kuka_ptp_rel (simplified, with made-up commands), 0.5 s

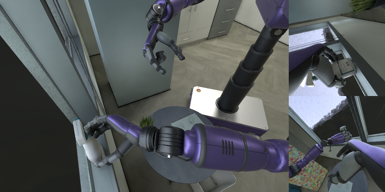R joints 73 -9 -81 63 -61 48 -163, 525 443 969, -80 41 -43, 51 85 -14, 72, tips 26 15 218, 26 149 219, 11 76 130, -17 70 115, -37 68 104. L joints -12 46 23 96 69 -27 -94, 729 901 799, 67 60 -45, -67 74 -2, 110, tips 25 -14 218, 37 -149 220, 7 -153 220, -22 -145 212, -48 -150 191. Torso joints 439. Camera 438 1057 1413, 24 -61 -75, -94 -33 -4

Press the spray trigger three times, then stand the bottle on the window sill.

R: PTP_REL {A1 -0.01, A2 -0.03, A3 0.02, A4 -0.07, A5 0.02, A6 0.04, A7 -0.04}
R: GRIP(71.5)
L: PTP_REL {A1 -6.56, A2 -4.15, A3 5.25, A4 10.09, A5 -7.52, A6 -2.64, A7 6.83}
L: GRIP(135.0)
L: SET_thumb({thumb_x 1.4, thumb_y 4.7, thumb_z 0.1})
L: SET_index({index_x -1.0, index_y -6.1, index_z 0.1})
L: SET_middle({middle_x -0.1, middle_y -2.7, middle_z -0.8})
L: SET_ring({ring_x 0.0, ring_y -7.4, ring_z 0.0})
L: SET_little({little_x -1.1, little_y -10.9, little_z -3.6})
